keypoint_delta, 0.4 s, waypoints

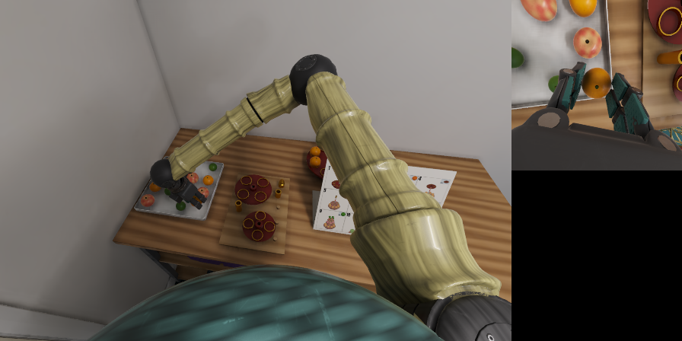R -238 722 464, 14 97 22, 85 0 -52, 45. Base. Head -13 50. Camera 813, 0 76 65, 100 0 0

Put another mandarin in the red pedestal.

R618394535505500498497500502 B500500500
